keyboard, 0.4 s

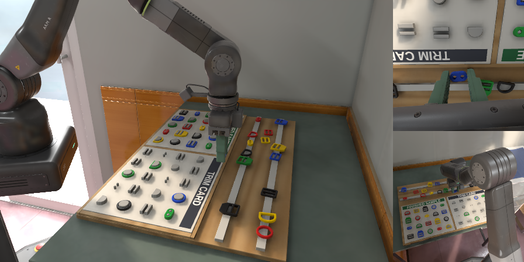R 56 375 659, 1 100 0, 22 0 97, 27. Camera 439, -1 43 90, 100 2 0

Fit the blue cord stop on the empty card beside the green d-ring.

> a88 f1 w45 e3 x8
